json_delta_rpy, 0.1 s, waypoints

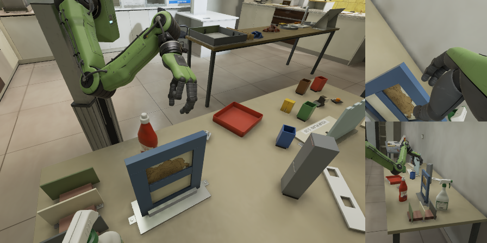R 487 -502 1240, -18 -32 -93, 67 -73 12, 47, tips 15 16 124, 24 78 125, 6 78 125, -10 40 66. Base. Camera 525 -919 1517, -5 78 -63, 100 7 1

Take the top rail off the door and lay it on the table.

{"arm": {"position": {"x": -29.3, "y": -59.0, "z": -14.3}, "rotation": {"roll": -3.8, "pitch": 1.4, "yaw": -8.6}, "thumb": {"thumb_x": 0.1, "thumb_y": -0.3, "thumb_z": -0.3}, "index": {"index_x": 0.3, "index_y": 0.5, "index_z": 0.2}, "middle": {"middle_x": 0.0, "middle_y": 0.3, "middle_z": -0.2}, "ring": {"ring_x": 0.0, "ring_y": 0.0, "ring_z": -0.1}}}
